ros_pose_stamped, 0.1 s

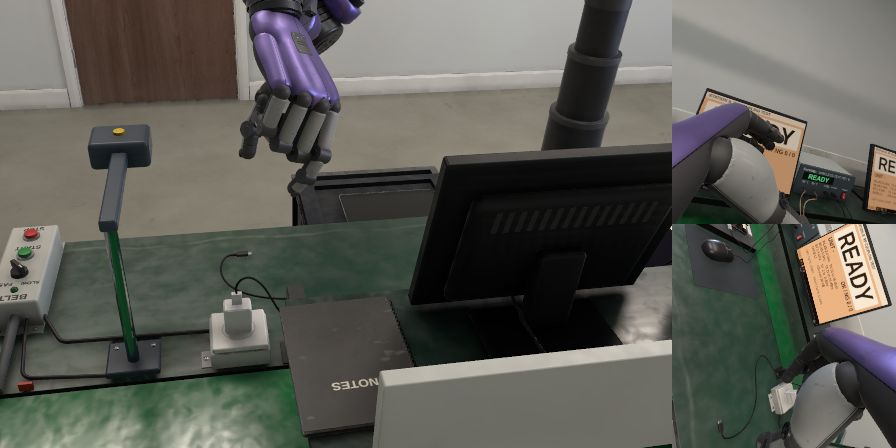R 509 -845 202, 14 -39 -91, 84 54 -10, 69, tips 27 14 218, 26 142 219, 11 76 130, -17 71 116, -37 68 105. L 659 75 313, 39 -83 -39, -88 -22 -41, 168, tips 26 18 216, 37 -182 218, 7 -183 219, -22 -184 213, -49 -181 180. Camera 1531 -939 780, -81 16 -56, 17 98 3
right_pose: {position: {x: 0.5089, y: -0.8448, z: 0.2020}, orientation: {x: 0.458, y: 0.864, z: -0.142, w: 0.153}}
right_gripper: {position: 0.0690}
right_thumb: {thumb_x: 0.0265, thumb_y: 0.0139, thumb_z: 0.2175}
right_index: {index_x: 0.0262, index_y: 0.1421, index_z: 0.2192}
right_middle: {middle_x: 0.0107, middle_y: 0.0760, middle_z: 0.1299}
right_ring: {ring_x: -0.0171, ring_y: 0.0706, ring_z: 0.1157}
right_little: {little_x: -0.0373, little_y: 0.0680, little_z: 0.1045}
left_pose: {position: {x: 0.6592, y: 0.0751, z: 0.3129}, orientation: {x: 0.583, y: -0.595, z: 0.522, w: 0.183}}
left_gripper: {position: 0.1680}
left_thumb: {thumb_x: 0.0262, thumb_y: 0.0185, thumb_z: 0.2162}
left_index: {index_x: 0.0369, index_y: -0.1823, index_z: 0.2183}
left_middle: {middle_x: 0.0070, middle_y: -0.1829, middle_z: 0.2193}
left_ring: {ring_x: -0.0219, ring_y: -0.1840, ring_z: 0.2127}
left_little: {little_x: -0.0491, little_y: -0.1807, little_z: 0.1800}

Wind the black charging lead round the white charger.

right_pose: {position: {x: 0.5009, y: -0.8522, z: 0.1909}, orientation: {x: 0.518, y: 0.837, z: -0.105, w: 0.143}}
right_gripper: {position: 0.0545}
right_thumb: {thumb_x: 0.0266, thumb_y: 0.0248, thumb_z: 0.2175}
right_index: {index_x: 0.0262, index_y: 0.1302, index_z: 0.2167}
right_middle: {middle_x: 0.0109, middle_y: 0.0756, middle_z: 0.1302}
right_ring: {ring_x: -0.0171, ring_y: 0.0703, ring_z: 0.1160}
right_little: {little_x: -0.0370, little_y: 0.0678, little_z: 0.1050}
left_pose: {position: {x: 0.6589, y: 0.0752, z: 0.3132}, orientation: {x: 0.583, y: -0.595, z: 0.523, w: 0.182}}
